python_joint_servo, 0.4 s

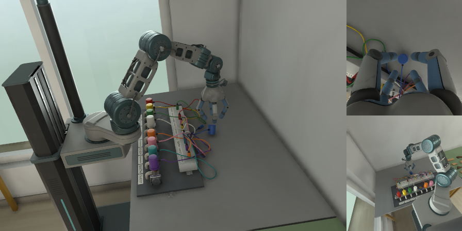R joints 43 -66 32 93 2 55 118, 571 40 87, -1 -2 -100, -13 -99 2, 54, tips 0 -36 158, 36 0 158, 0 37 158, -37 0 157. Torso joints 582. Base. Camera 291 -1046 782, 7 85 -52, 98 -14 -10
arm.servo_j([0.753, -1.145, 0.566, 1.627, 0.031, 0.966, 2.064])
arm.gripper.move(0.054)
arm.move_thumb(0.000, -0.036, 0.158)
arm.move_index(0.036, 0.000, 0.158)
arm.move_middle(0.000, 0.037, 0.158)
arm.move_ring(-0.037, 0.000, 0.157)
torso.move(0.582)
base.move(0.000, 0.000, 0.000)

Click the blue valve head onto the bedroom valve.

arm.servo_j([0.574, -1.075, 0.699, 1.508, 0.318, 1.126, 1.924])
arm.move_middle(0.000, 0.037, 0.157)
